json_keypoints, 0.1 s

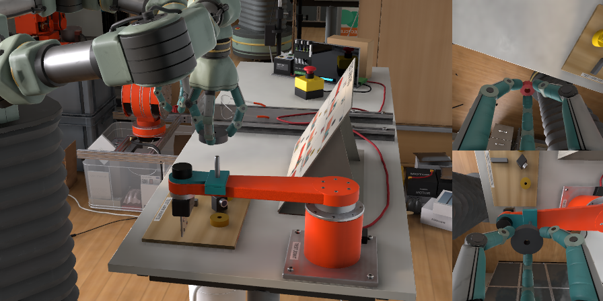R 383 -393 265, -1 1 -100, 20 -98 -1, 50, tips 0 -33 146, 26 16 147, -30 18 146. L 579 18 169, 0 0 -100, 0 -100 0, 21, tips 0 18 146, 16 -9 146, -16 -9 146. Base. Camera -361 -1359 723, 58 72 -38, 78 -63 -1
{"right": {"points": [384.5, -394.0, 384.8, 376.6, -358.3, 265.2, 390.2, -426.7, 264.3], "thumb": [0.0, -32.8, 146.5], "index": [26.2, 15.7, 146.7], "middle": [-30.4, 18.0, 146.4]}, "left": {"points": [579.4, 17.9, 289.1, 579.2, -2.2, 169.1, 579.2, 38.7, 169.2], "thumb": [0.0, 18.1, 146.2], "index": [16.5, -8.7, 146.3], "middle": [-16.0, -9.3, 146.5]}, "base": [0.0, 0.0, 0.000]}

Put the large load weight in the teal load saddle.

{"right": {"points": [385.0, -398.4, 363.7, 377.4, -371.8, 243.8, 390.1, -425.2, 243.7], "thumb": [0.0, -19.3, 141.6], "index": [9.2, 6.1, 140.3], "middle": [-12.3, 7.7, 139.7]}, "left": {"points": [579.8, 19.5, 289.1, 579.7, 6.6, 169.1, 579.7, 32.7, 169.1], "thumb": [0.0, 10.1, 142.6], "index": [7.2, -2.2, 141.4], "middle": [-7.1, -3.3, 141.4]}}
